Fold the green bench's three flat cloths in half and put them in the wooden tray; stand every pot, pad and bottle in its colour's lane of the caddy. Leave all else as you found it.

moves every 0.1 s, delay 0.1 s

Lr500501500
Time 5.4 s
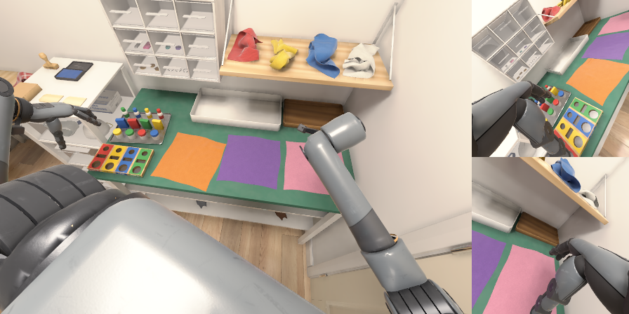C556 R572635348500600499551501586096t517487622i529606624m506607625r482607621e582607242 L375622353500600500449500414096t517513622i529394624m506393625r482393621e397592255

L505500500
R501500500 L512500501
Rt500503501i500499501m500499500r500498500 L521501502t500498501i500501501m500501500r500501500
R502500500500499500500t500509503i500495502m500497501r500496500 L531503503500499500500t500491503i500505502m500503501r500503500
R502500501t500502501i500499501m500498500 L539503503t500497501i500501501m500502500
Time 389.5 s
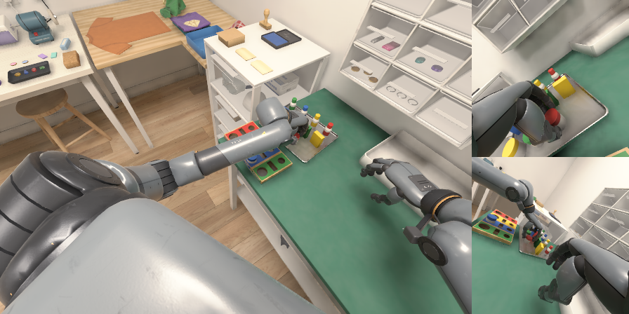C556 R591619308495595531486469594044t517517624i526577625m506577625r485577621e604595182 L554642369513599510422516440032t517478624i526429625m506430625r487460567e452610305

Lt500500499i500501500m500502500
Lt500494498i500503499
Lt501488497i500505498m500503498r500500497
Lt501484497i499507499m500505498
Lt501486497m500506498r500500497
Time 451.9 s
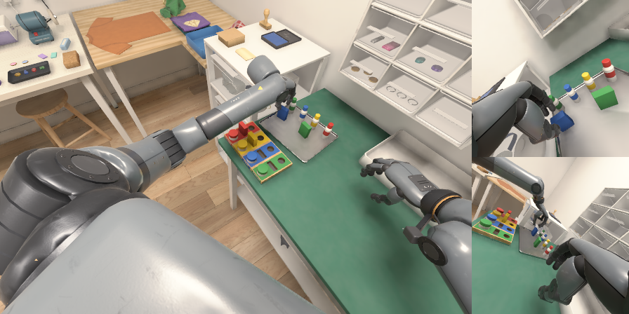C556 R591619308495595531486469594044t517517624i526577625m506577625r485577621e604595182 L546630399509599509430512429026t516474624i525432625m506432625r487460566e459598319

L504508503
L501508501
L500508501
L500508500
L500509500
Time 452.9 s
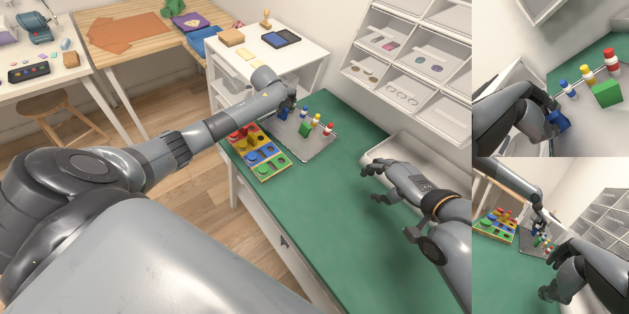C556 R591619308495595531486469594044t517517624i526577625m506577625r485577621e604595182 L548637401509599509430513429026t516474624i525432625m506432625r487460566e461599318

Lt501494500i500505500m500505500
hold
Lt500494500i500505500m500505500
Lt500495500i500505500m500505500
Lt500495500i500505500m500505500
Lt500499500i500501500m500501500
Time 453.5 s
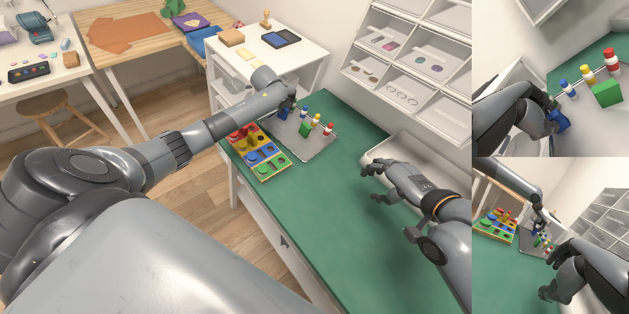C556 R591619308495595531486469594044t517517624i526577625m506577625r485577621e604595183 L548637401509599509430513429014t517468624i525438625m506438625r487460566e461599318

Lt501494498i500502499m500502499
Lt501490497i500503499m500503498r500500497
Lt501488496i500505498m500505497
Lt501490497r500500497
Lt501489497i499507498m500506498r500500497
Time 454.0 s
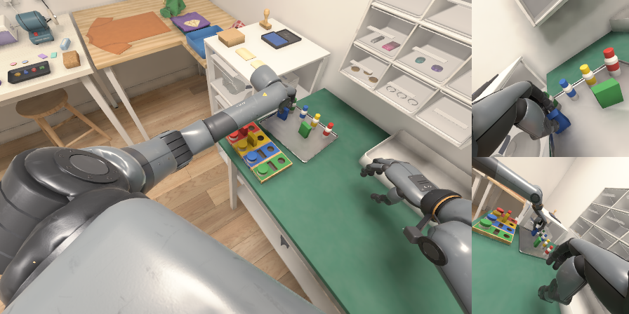C556 R591619308495595531486469594044t517517624i526577625m506577625r485577621e604595182 L547637401509599509430513429012t517467624i525439625m506439624r487460564e461599318

hold
Lr500500497
hold
Li500505498m500505498r500499497
L500499500
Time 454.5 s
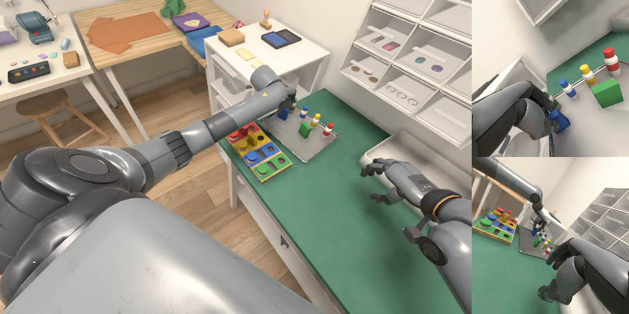C556 R591619308495595531486469594044t517517624i526577625m506577625r485577621e604595182 L548637401509599509430513429011t517467624i525439625m506440624r487459559e461599318

L500497500
L500494500r500499498
L500492499
L499491499
L497491498
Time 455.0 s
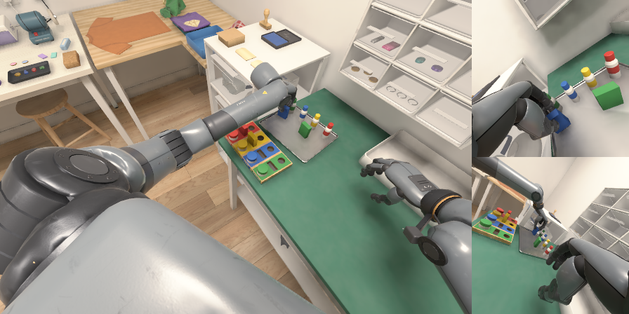C556 R591619308495595531486469594044t517517624i526577625m506577625r485577621e604595182 L547634401509599509430513429011t517467624i525439624m506440624r486458556e460599319

L493490495
L488489491
L485490488500501500500
L484493486500502500500
L484495484499503501500
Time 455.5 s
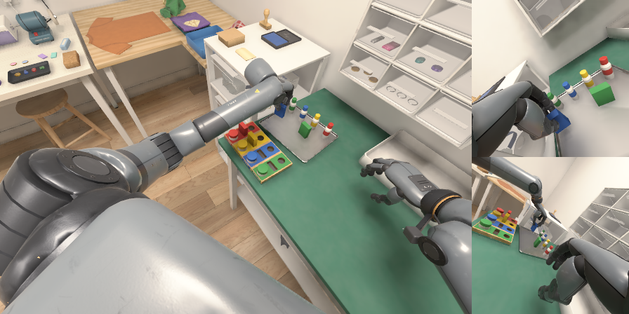C556 R591619308495595531486469594044t517517624i526577625m506577625r485577621e604595183 L541629395509599509429513430011t517467624i525439624m506440624r486458556e453601316

L486497480499503500500
L488498476500504500500
L489498472500505500500
L489498469499505500500
L489499467499505501500
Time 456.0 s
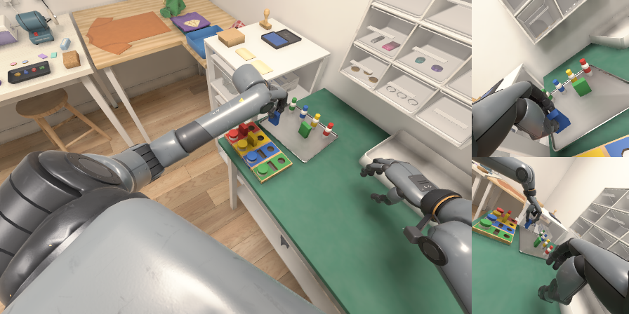C556 R591619308495595531486469594044t517517624i526577625m506577625r485577621e604595182 L534628381510599508424513436011t517467624i525439624m506440624r486458556e441604310

L490499466499506501500
L491499467499506500500
L491499468499505500500
L491499471499504500500
L492499475499503500500
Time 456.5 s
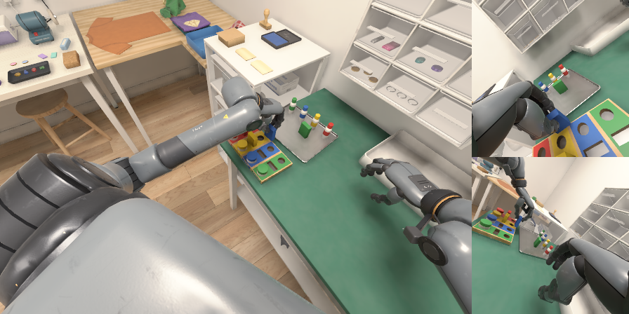C556 R591619308495595531486469594044t517517624i526577625m506577625r485577621e604595183 L529628363510599506418512444011t517467624i525439624m506440624r486458556e431606301

L492500479499503500500
L491501481
L490503483500501500500
L491504486500501500500
L494504489
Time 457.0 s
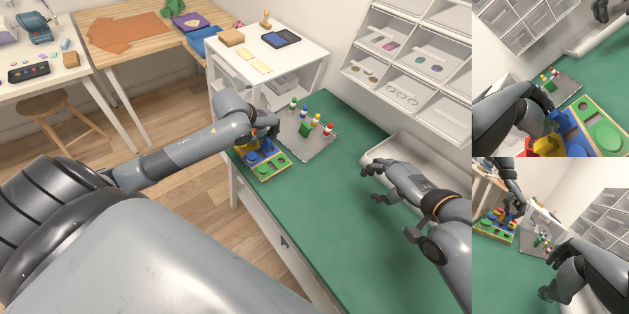C556 R591619308495595531486469594044t517517624i526577625m506577625r485577621e604595183 L525629353510599506416512446011t517467624i525439624m506440624r486458556e424607295

L497504493
L498506496
L499505499
L499504500
L500503500
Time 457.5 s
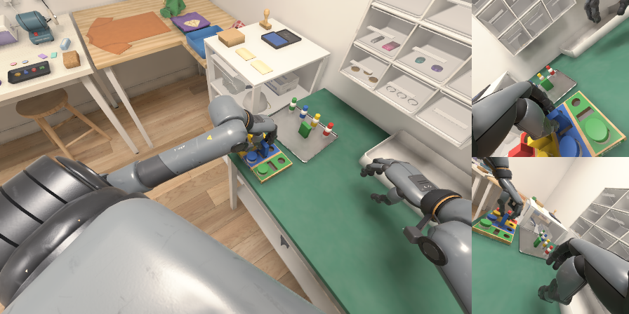C556 R591619308495595531486469594044t517517624i526577625m506577625r485577621e604595182 L524631351510599506416512447011t517467624i525439624m506440624r486458556e422607292

hold
hold
hold
L500500500500501501500
hold
L500501500
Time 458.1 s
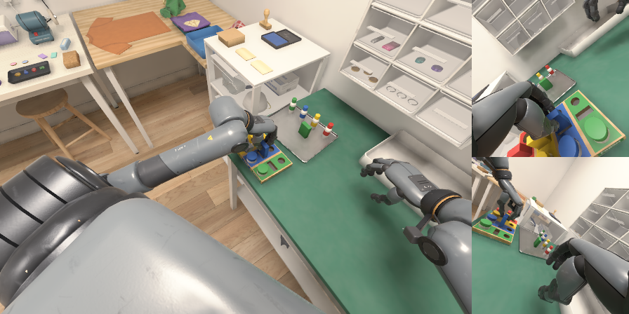C556 R591619308495595531486469594044t517517624i526577625m506577625r485577621e604595182 L524631351509599506416511447011t517467624i525439624m506440624r486458556e423607293

L500502500500501501500
L499502500
L500502500
L500502500500500501500
L500502500
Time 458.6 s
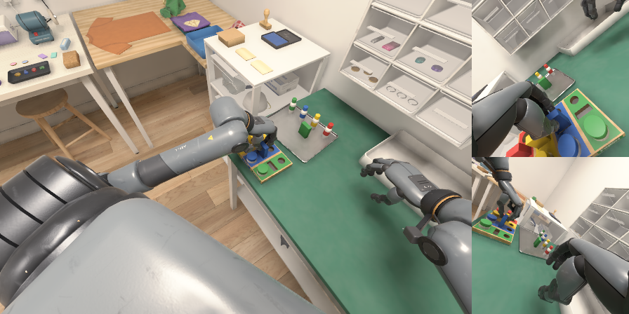C556 R591619308495595531486469594044t517517624i526577625m506577625r485577621e604595182 L524633351508600505415510448011t517467624i525439624m506440624r486458556e423607293

L500502500
L500502500
L500502500
L500503500
L500503500
